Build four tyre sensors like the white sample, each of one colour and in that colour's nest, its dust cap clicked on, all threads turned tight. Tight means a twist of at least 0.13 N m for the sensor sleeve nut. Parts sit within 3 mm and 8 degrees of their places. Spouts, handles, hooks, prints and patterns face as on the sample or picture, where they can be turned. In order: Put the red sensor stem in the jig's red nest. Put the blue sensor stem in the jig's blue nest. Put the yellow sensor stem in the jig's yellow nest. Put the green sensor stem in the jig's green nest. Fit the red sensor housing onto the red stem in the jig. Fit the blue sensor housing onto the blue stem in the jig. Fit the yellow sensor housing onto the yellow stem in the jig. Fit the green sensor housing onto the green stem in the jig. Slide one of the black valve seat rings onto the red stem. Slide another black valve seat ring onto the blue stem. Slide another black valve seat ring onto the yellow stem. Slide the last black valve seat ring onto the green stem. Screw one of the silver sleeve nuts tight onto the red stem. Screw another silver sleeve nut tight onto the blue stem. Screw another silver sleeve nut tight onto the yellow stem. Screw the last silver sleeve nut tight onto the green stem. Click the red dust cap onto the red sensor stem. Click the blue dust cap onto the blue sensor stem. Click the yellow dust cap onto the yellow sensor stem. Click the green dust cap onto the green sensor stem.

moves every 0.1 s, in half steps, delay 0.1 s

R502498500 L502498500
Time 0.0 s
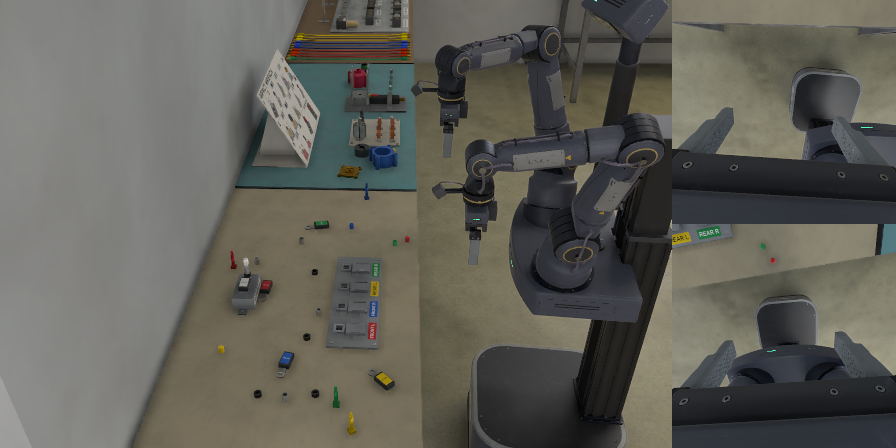C534 R567717657500600500515500599110e631664702 L573739573500600500515500599110e649667565

B504502496
B514507486
B528514472
B540520459
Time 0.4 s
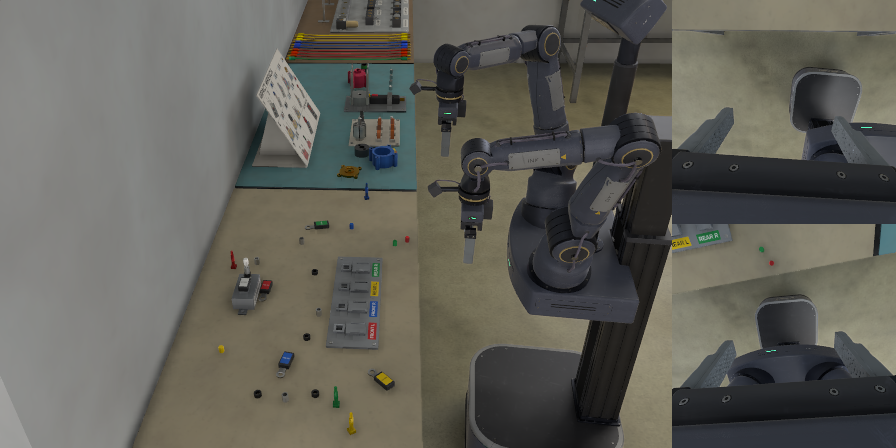C534 R565716658500600500517500599110e630664701 L568738574500600500517500599110e646667565

B550524449
R496502501 B554526445
B554525445
B550524448
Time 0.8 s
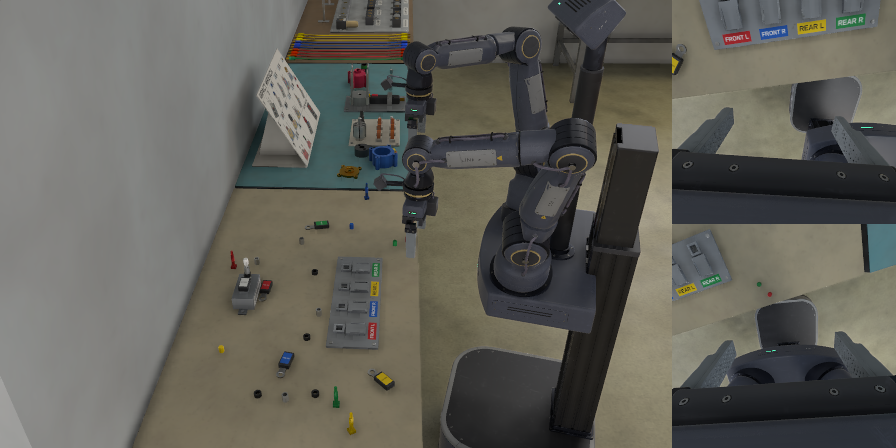C534 R545717666500600500531500595110e618664699 L536739582500600500531500595110e615667561

B543520456
B531515468
L510496502 B518509481
hold
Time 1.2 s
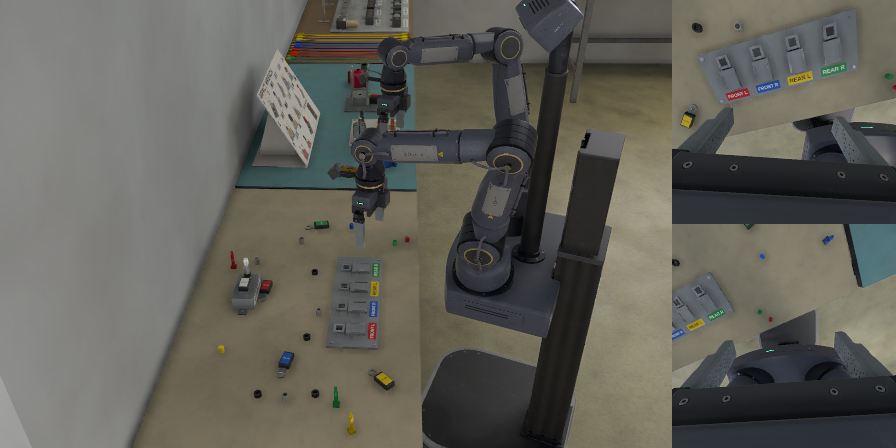C534 R531717674500600500542500591110e606664699 L512739593501600500542500591110e584667563

hold
hold
hold
hold
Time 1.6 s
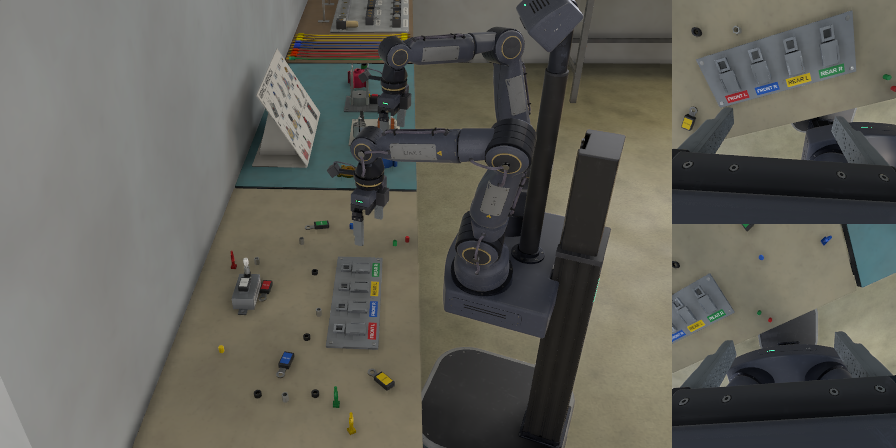C534 R532716674500600500542500591110e606664698 L513739593500600500542500591110e584667563

hold
hold
R511498515 L484498507500498502460
R518500535 L463500516500496502460
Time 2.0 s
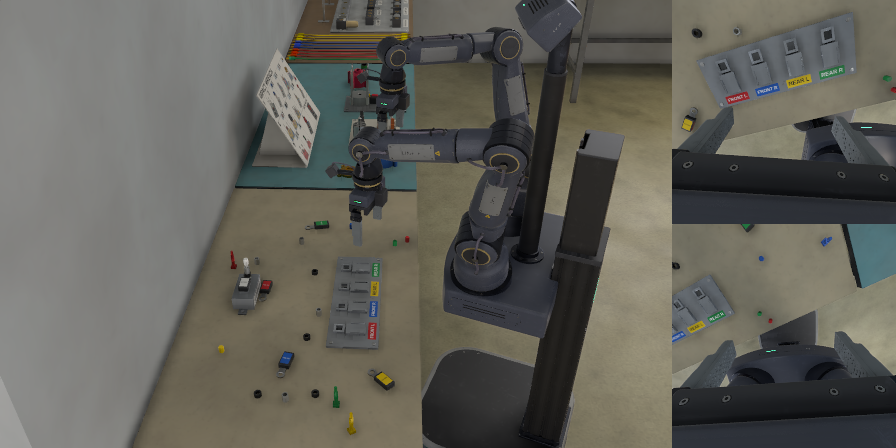C534 R532716675500600500542500591110e606664699 L511739593500600500542500591110e582667563

R532502564 L432508530502494504460
R541506586 L410516539502492506460
R548512597 L398526544502490508460
R548518599 L396532544502490508460
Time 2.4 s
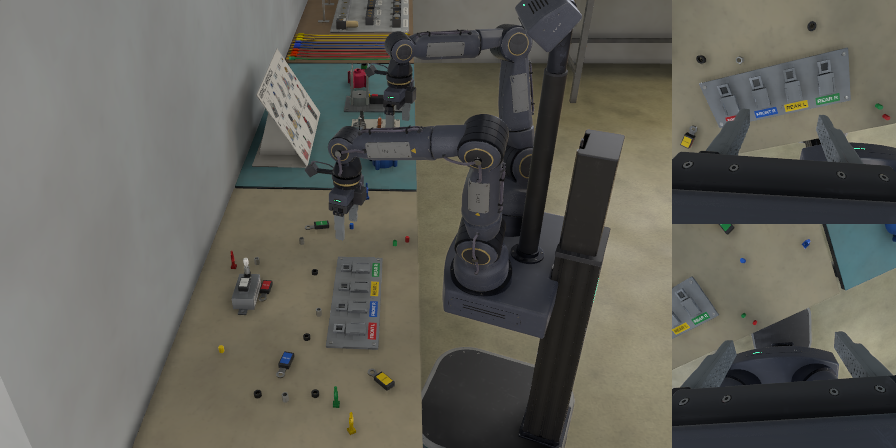C534 R539718691500600500542500591110e616664705 L494742600497600501537500593066e566666568

R550522599 L396538542502490508463
R550522599 L396540542502490508500
R550522599 L396540542502490508500
R548520597 L398538540502490508500
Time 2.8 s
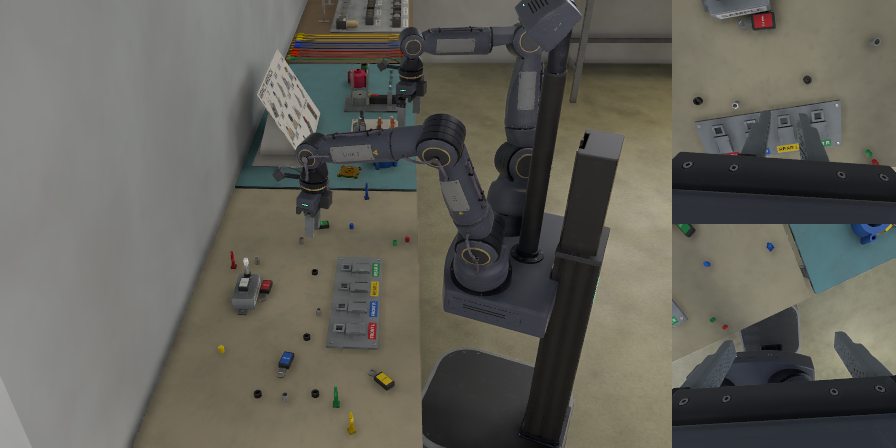C534 R549723711500600500542501591110e627665710 L472750609493600502530500595029e546670577

R547520595 L398538540502492508500
R550520597 L394538540502492508500
R547520595 L398538540502490508500
R548522597 L398538540502490508500
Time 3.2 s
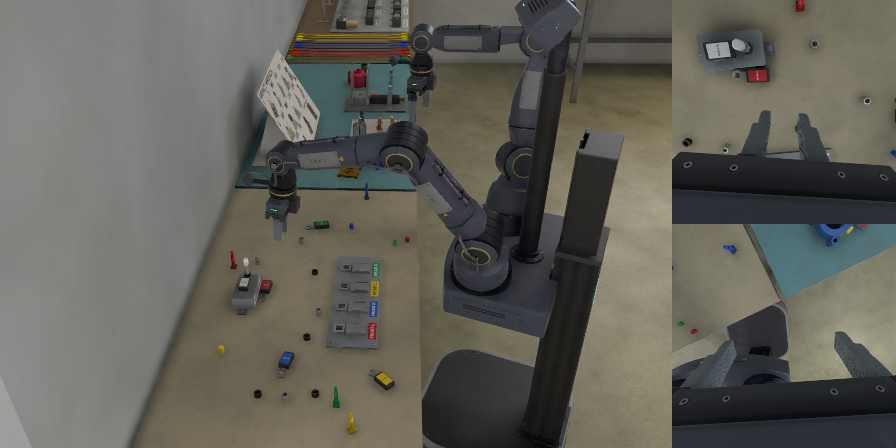C534 R557727729500600499542501591110e633666711 L454757616489599503525500597029e532677584

R548522599 L396540542500490508500
R548522597 L396538540500490508500
R543520590 L402538538502490508500
R543518584 L410538535502490508500
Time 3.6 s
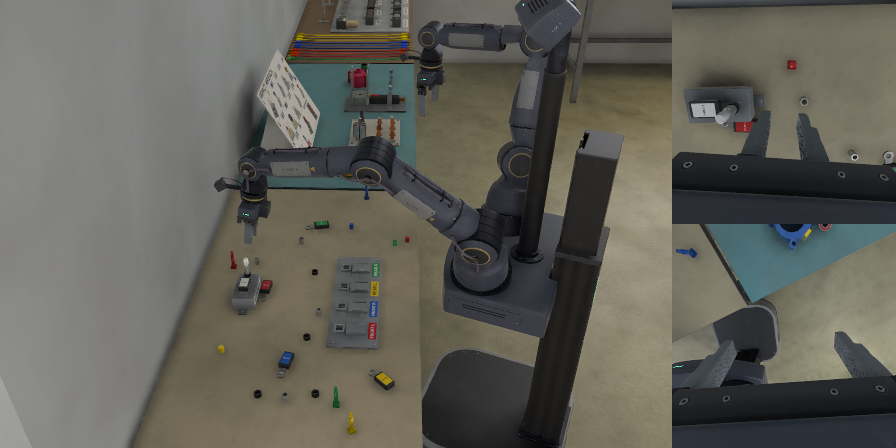C534 R566732749500600500542501591110e635666711 L432766624484599503518500598029e516692595

R532514562 L433534526500492508500
R520508539 L461524514
R511502517 L482510505500498504500
hold
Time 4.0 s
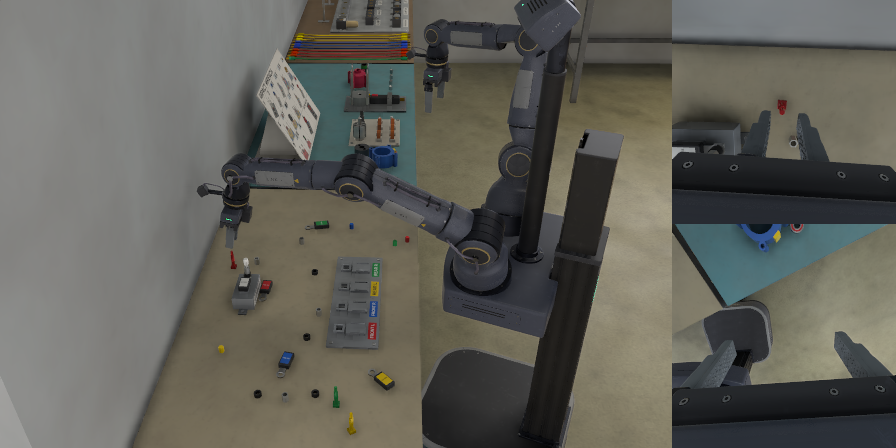C534 R572734761500600500542500591110e633666712 L420772629481598502514500599029e506708604

hold
hold
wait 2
R504498498 L504498498
L504496498
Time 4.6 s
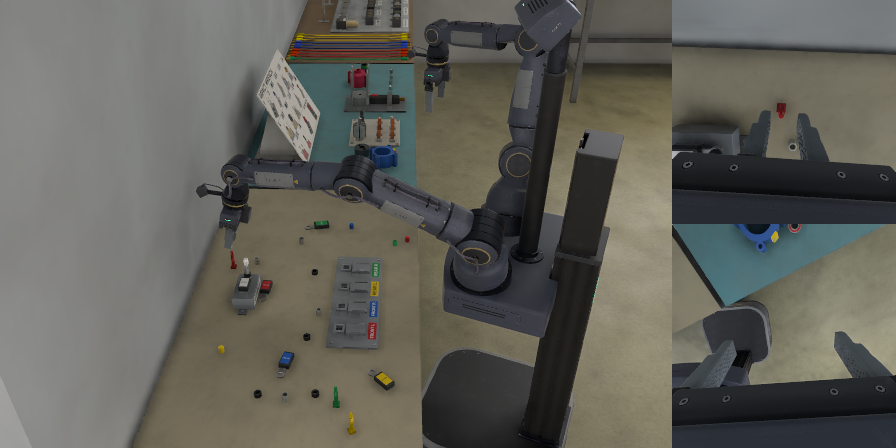C534 R572734761500600500542500591110e633666712 L420772630480598503513500599029e506708604

hold
R502498498
hold
hold
L504514496
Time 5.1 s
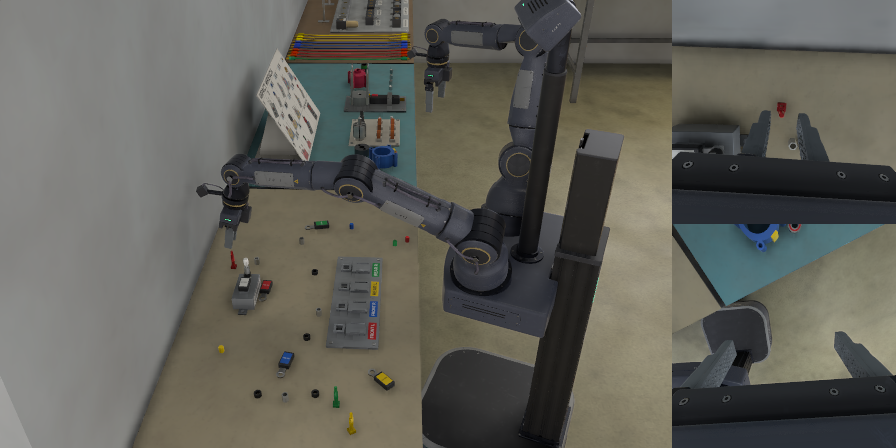C534 R572734761500600500542500591110e633666712 L420772629480598503513500599029e506708604

L504530494
L504546494
L502552496500500500485
L502544498
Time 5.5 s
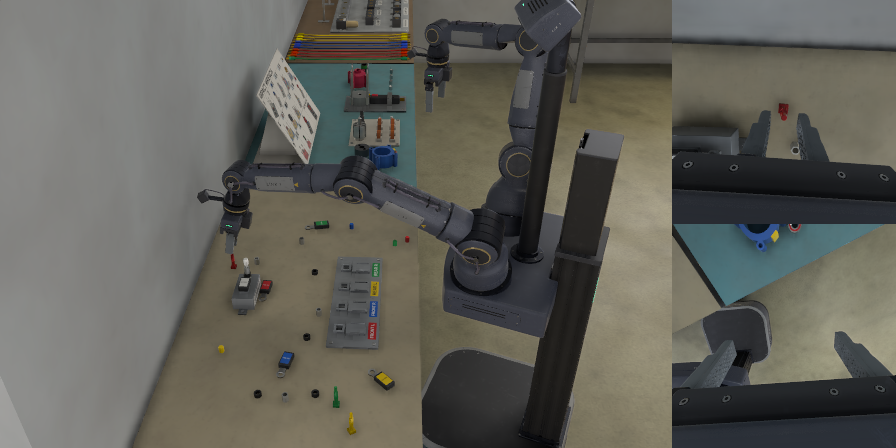C534 R572734761500600500542500591110e633666712 L420779629480598503513500599029e505709603

L502528500
L504512500
hold
hold
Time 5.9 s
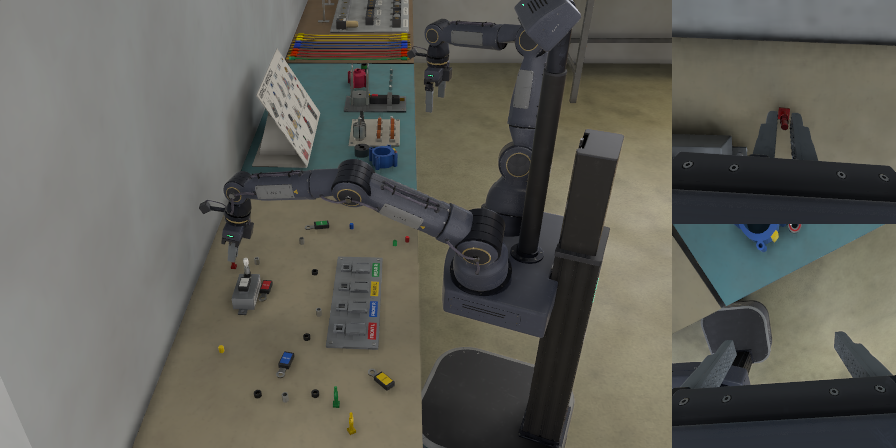C534 R572734761500600500542500591110e633666712 L420785629480598503513500599014e505711603

L502498498500500500493
hold
L502498500
hold
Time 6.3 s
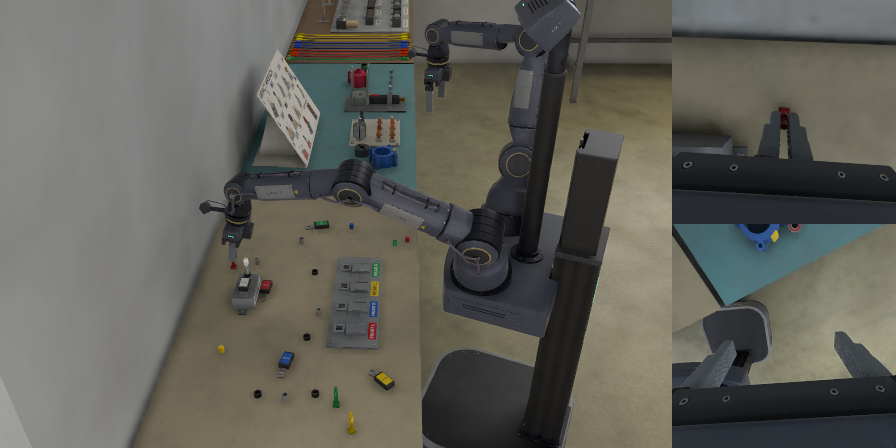C534 R572734761500600500542500591110e633666712 L420784629480598502513500599008e505710603

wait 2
L504482496
L508460492
L521434483
L534416472
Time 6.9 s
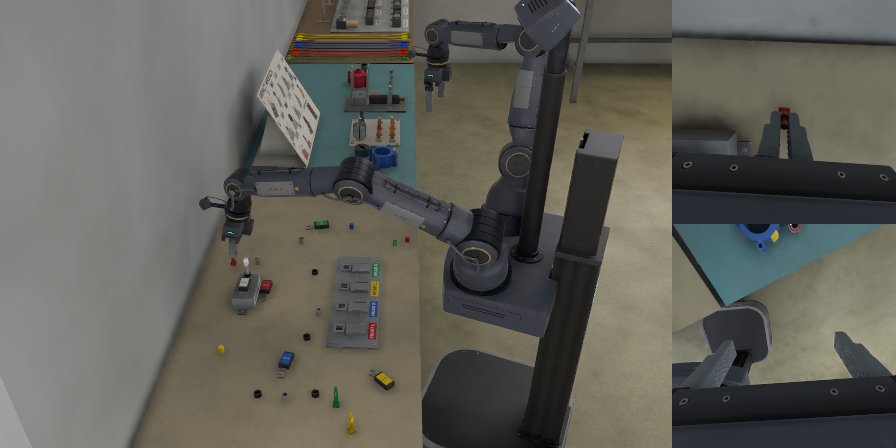C534 R572734761500600500542500591110e633666712 L421780628480598502513500599008e506708602

L544406461500498500500
L548406455
L553420451500498500500
L561438444
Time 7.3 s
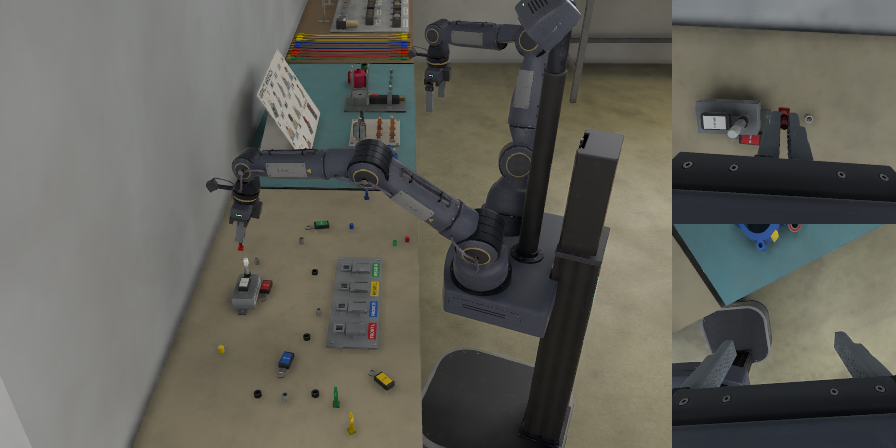C534 R572734761500600500542500591110e633666712 L431759618479598502512500599008e517690593

L573466436
L578492428
L582512425
L580522427500498500500
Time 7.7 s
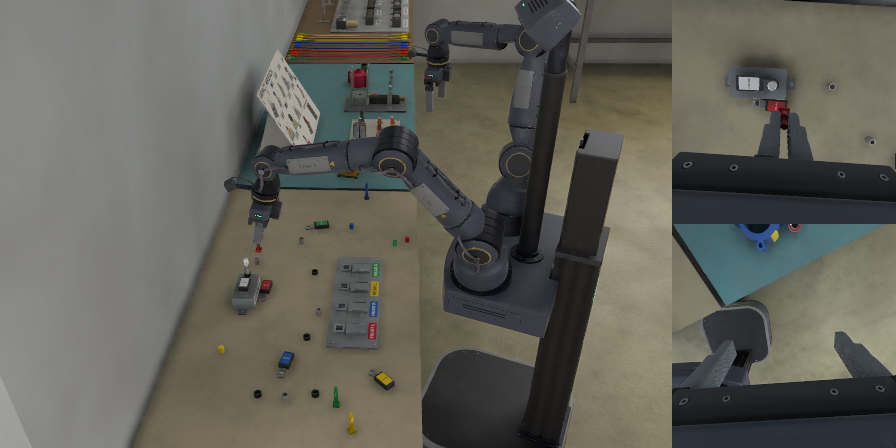C534 R572734761500600500542500591110e633666712 L444756606479598502512500599008e528680585

L582528425
L582530427
L582530427
L582530425500498498500
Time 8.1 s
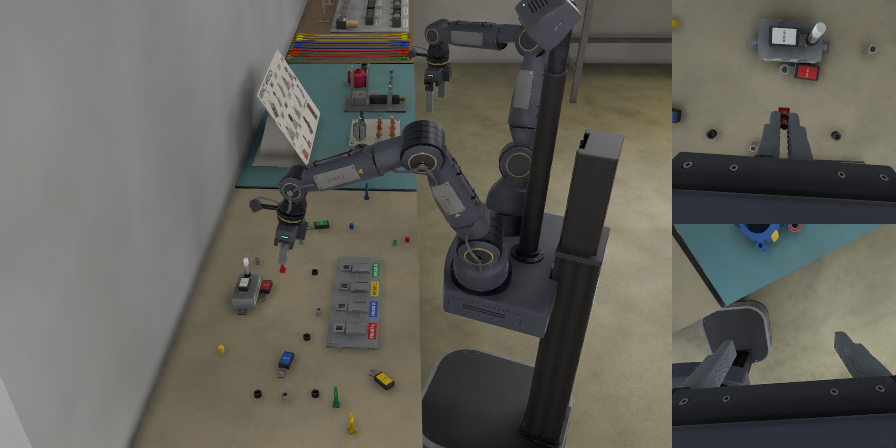C534 R572734761500600500542500591110e633666712 L461762592479598502511500599008e542673576

L582530425
L578530430
L578530430
L578530430
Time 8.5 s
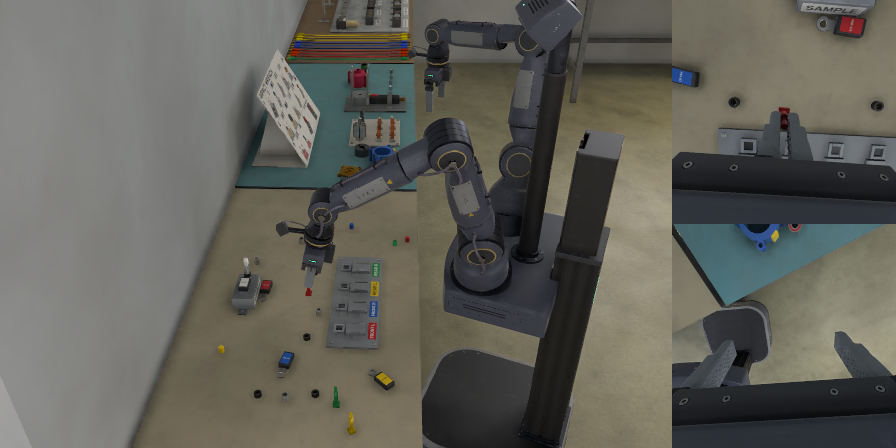C534 R572734761500600500542500591110e633666712 L479769575479598502510500599008e557668569

L576534432500498500500
L567538442
L544536461
L523530479
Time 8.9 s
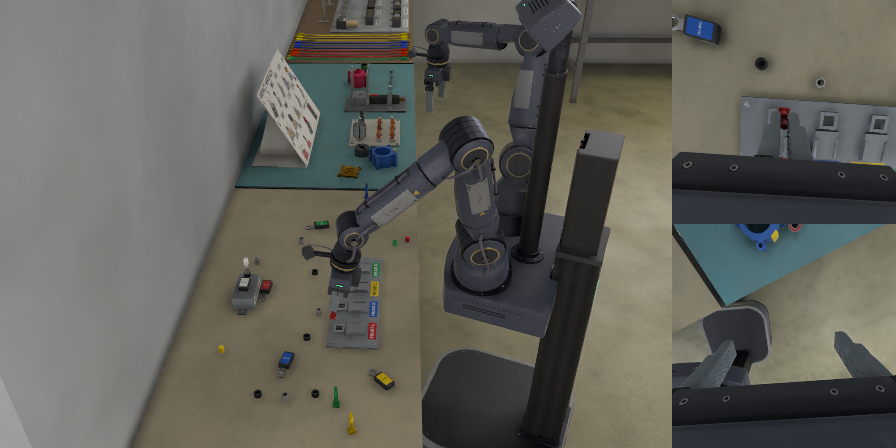C534 R572734761500600500542500591110e632666712 L492777563479598502509500600008e563667567

L508518492
hold
hold
hold
L504504502
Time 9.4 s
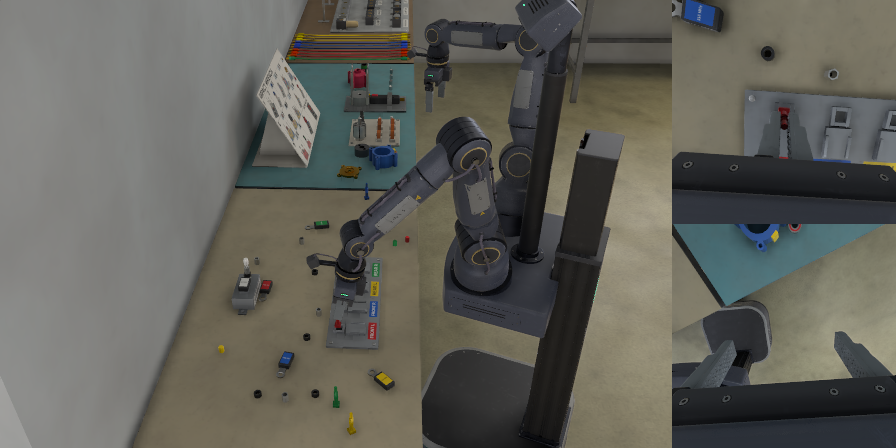C534 R572734761500600500542500591110e632666712 L493779562480598502509500600008e562668567

L506510502
L506510500
L502506498
hold
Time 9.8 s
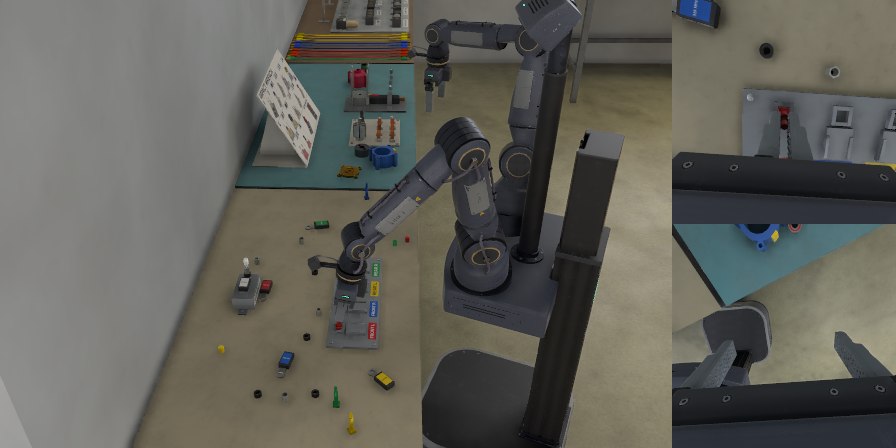C534 R572734761500600500542500591110e632666712 L494781562480598502509500600008e561668567

hold
L502500498
hold
L504500500
L504500502
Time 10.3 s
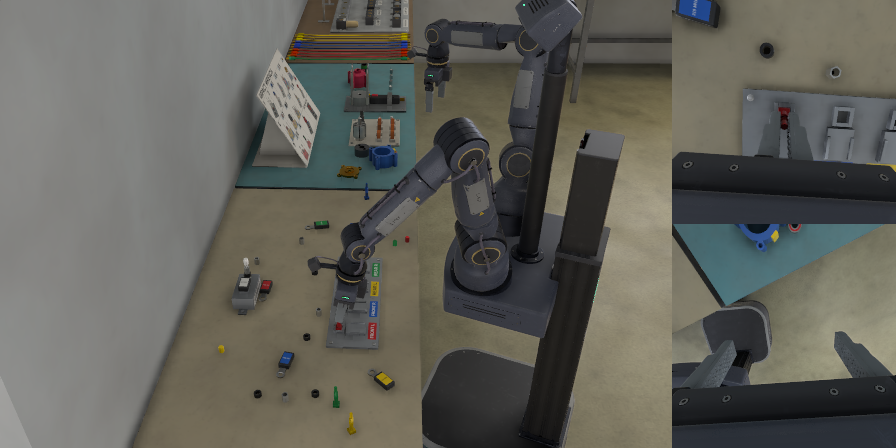C534 R572734761500600500542500591110e632666712 L494781562480598502509500600008e560668567

L502500502
L500500500
L500502498
L502502498
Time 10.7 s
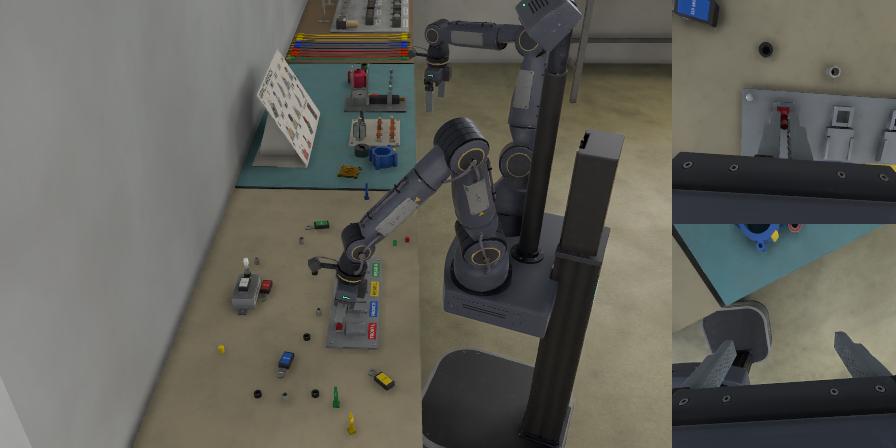C534 R572734761500600500542500591110e632666712 L494782562480598502509500600008e560668567

L502502498
hold
hold
hold
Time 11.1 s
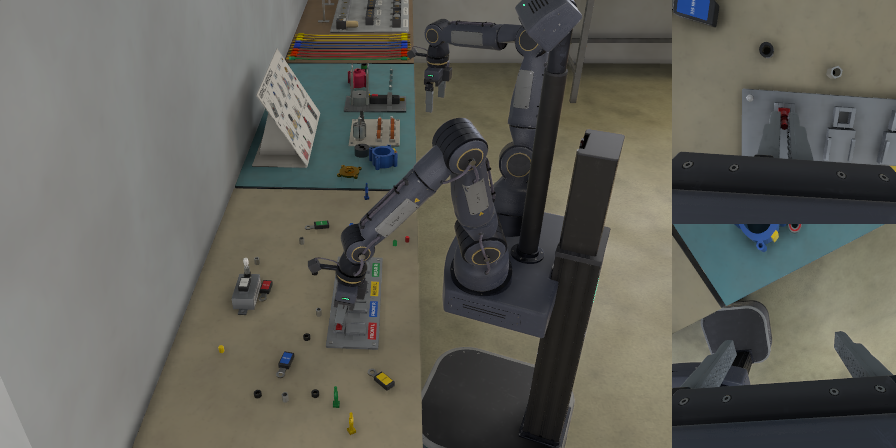C534 R572734761500600500542500591110e632666712 L494782562480598502509500600008e560668567

L502502500
L502504498500498500517
hold
L502500498500500500500
hold
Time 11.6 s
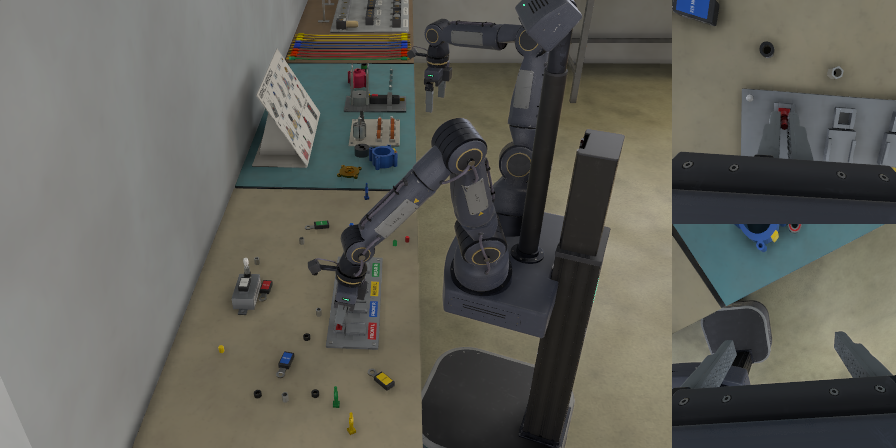C534 R572734761500600500542500591110e632666712 L494783562480598502509500600008e559668567

hold
L502500500
hold
hold
L502498500
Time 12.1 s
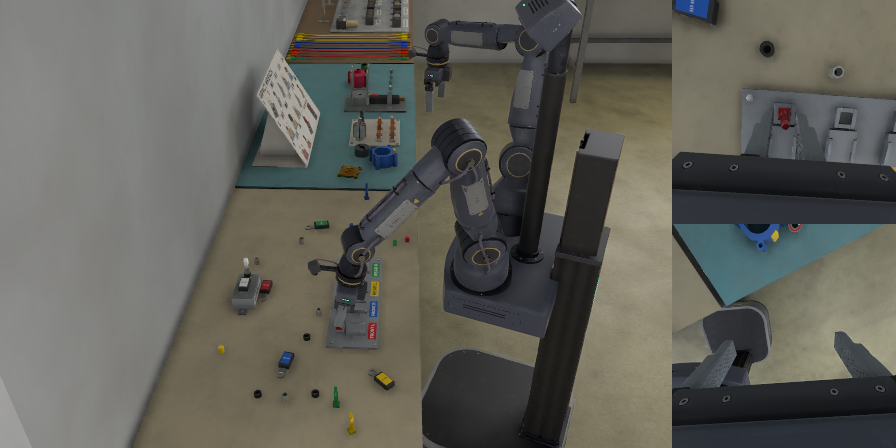C534 R572734761500600500542500591110e632666712 L494783562480598502509500600025e559668567

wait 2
L502480500
L502458502500500500504
L505438516
L508430536500498498500
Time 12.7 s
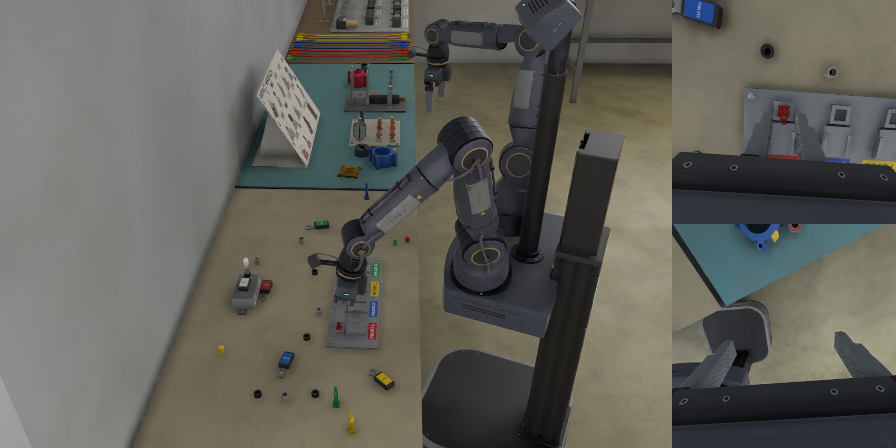C534 R572734761500600500542500591110e632666712 L494776563480598502509500600025e565667567

L512444569500498496500
L515466597500496496500
L516484615500496496500
L519494617500496496500
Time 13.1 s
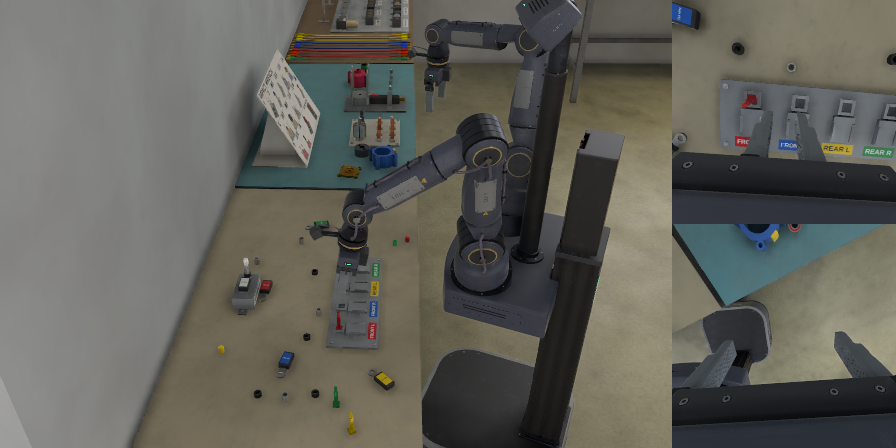C534 R572734761500600500542500591110e632666712 L497767581482598501507500600027e571666567

L519500617502496494500
L519502617502496494500
L516502615502496496500
L518502615502496496500
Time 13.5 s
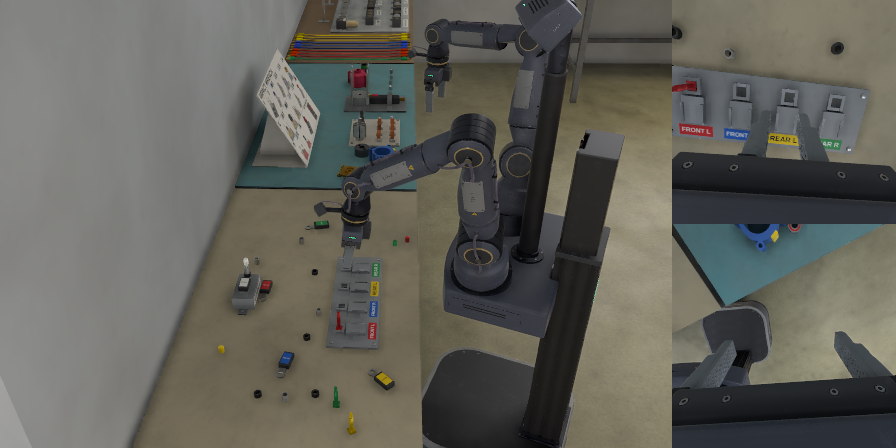C534 R572734761500600500542500591110e632666712 L500768603485599500504500600029e566666568

L519500619502496496500
L519500617500496496500
L519500617500498496500e436512544
L518500615502498496500
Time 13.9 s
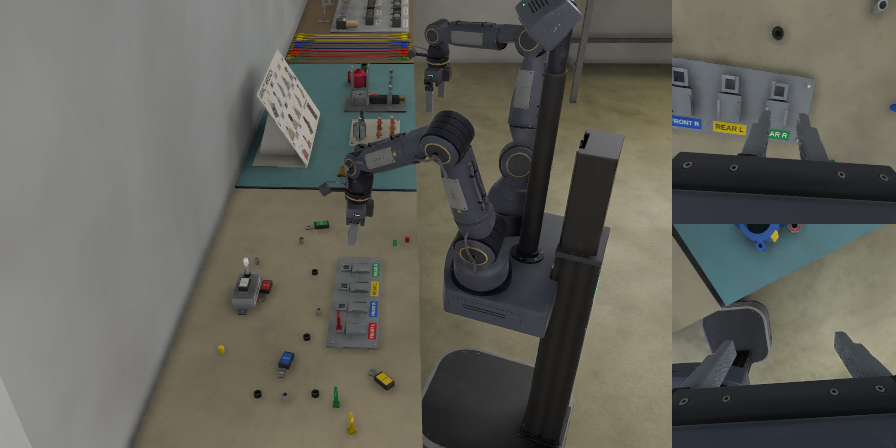C534 R572734761500600500542500591110e632666712 L503768627488599499502501600029e554668575

L518500615502496496500
L518500615502496496500
L519502617502496496500
L519502617502496496500
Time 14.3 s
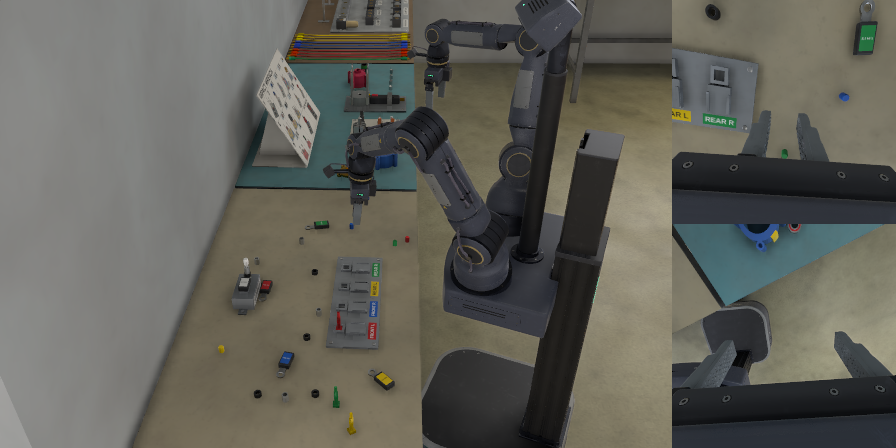C534 R572734761500600500542500591110e633666712 L507768651491600500499500600029e542671587

L518500613502496496500
L518500613502496496500
L518500615502498496500
L518500615500498496500
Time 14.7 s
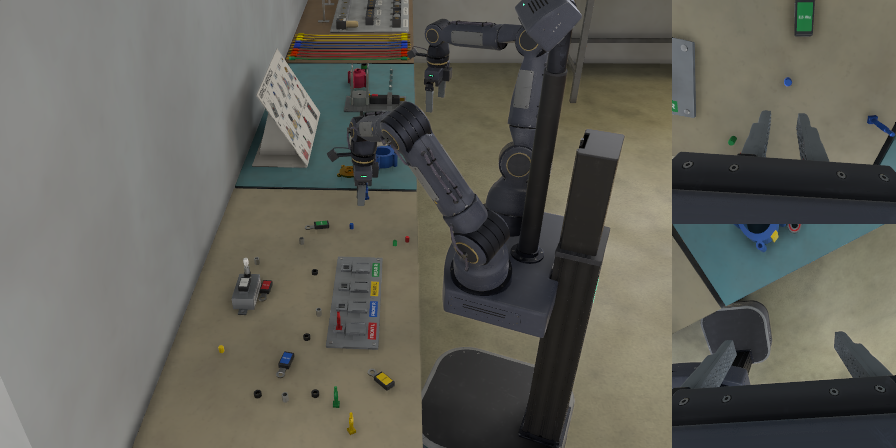C534 R572734761500600500542500591110e633666712 L510769675495600500496500600029e535676605

L519500617502496496500e483544593
L516502615502496496500
L516510609502496496500
L515516597502498496500
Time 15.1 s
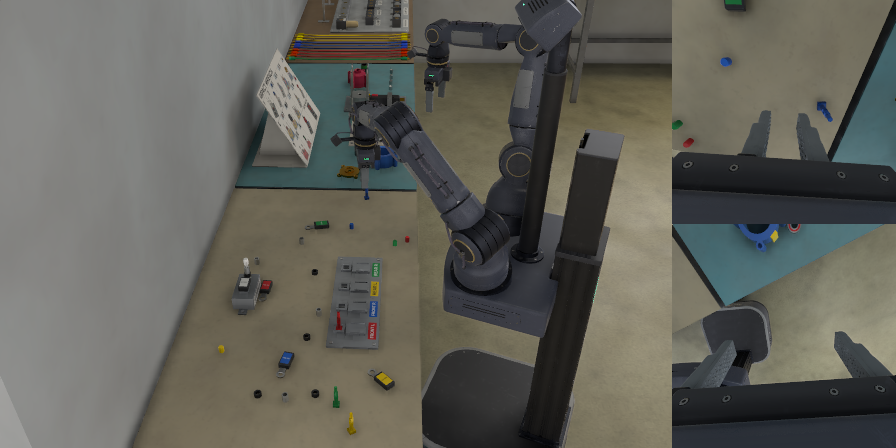C534 R572734761500600500542500591110e633666712 L513769700498600499494500600029e532685625

L512520573502498496500
L506520544
L503512518
hold
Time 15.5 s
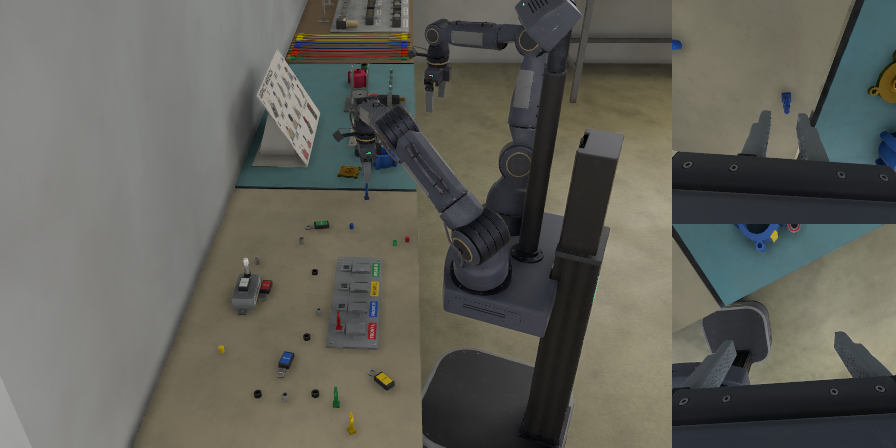C534 R572734761500600500542500591110e633666712 L515773714500600500493500600029e532694639

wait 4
L500498496
hold
hold
hold
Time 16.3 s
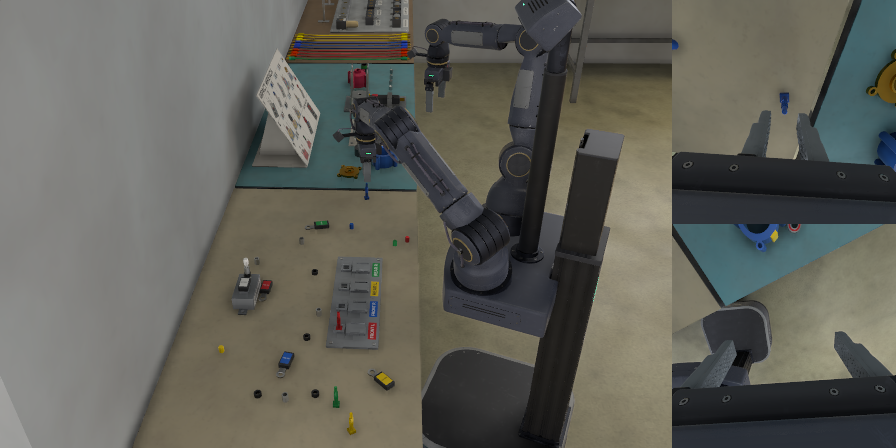C534 R572734761500600500542500591110e633666712 L515773714500600500493500600029e532694640

L500514498
L500530498
L502546498
L502550498500500500485
L502542498
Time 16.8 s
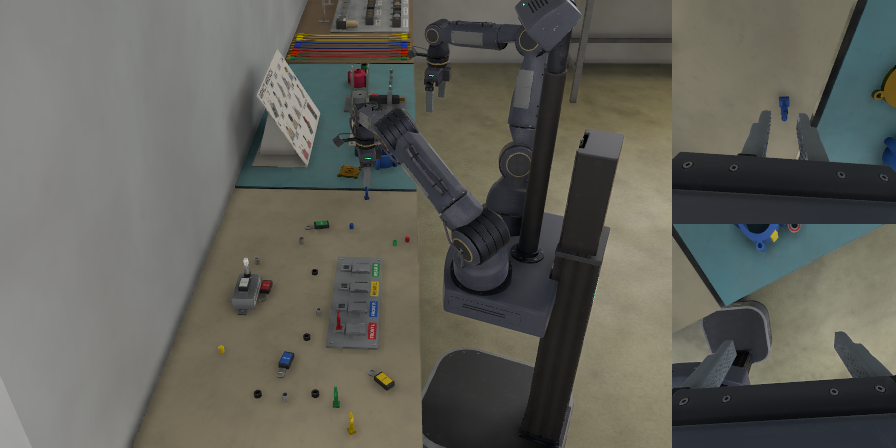C534 R572734761500600500542500591110e633666712 L515780714500600500493500600029e531697642

L500526498
hold
hold
hold
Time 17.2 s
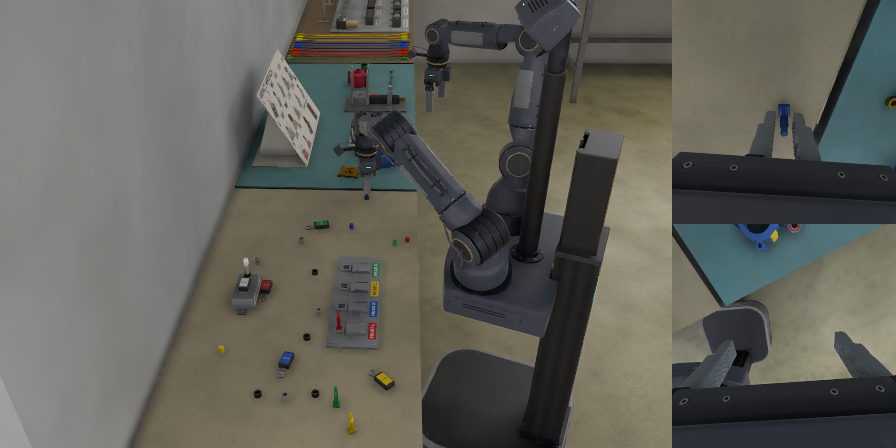C534 R572734761500600500542500591110e633666712 L515785714500600500493500600013e531698642

L502498498500498500493
hold
L500500498500500500500
hold
